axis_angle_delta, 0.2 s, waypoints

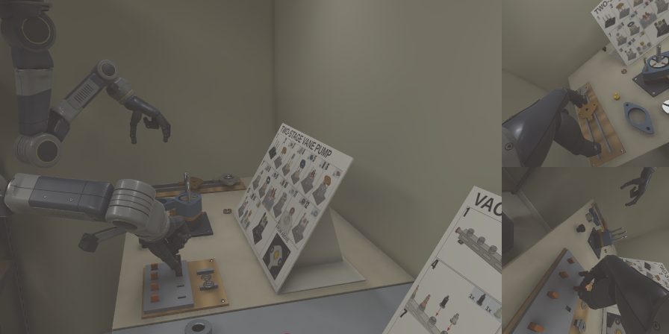R 394 -192 890, 39 8 -92, -1 100 8, 0, tips 15 39 123, 17 54 125, 7 44 70, -10 41 62, -21 40 56. L 349 343 1052, 1 0 -100, -100 0 -1, 81, tips 15 1 124, 24 -95 126, 7 -95 126, -10 -40 66, -22 -39 60. Base. Camera 383 -959 1308, 21 94 -27, 97 -22 -2

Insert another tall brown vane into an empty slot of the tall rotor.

right position: 0.0 0.0 0.0; thumb: 0.1 1.0 -0.4; index: 0.2 -1.0 -0.4; middle: 0.0 0.0 -0.3; ring: 0.0 0.0 -0.3; little: 0.0 0.0 -0.2
left position: 0.0 0.0 0.0; thumb: 0.0 0.1 0.0; middle: 0.0 0.0 0.0; ring: 0.0 0.0 0.0; little: 0.1 0.0 -0.1
base: 0.0 0.0 0.0
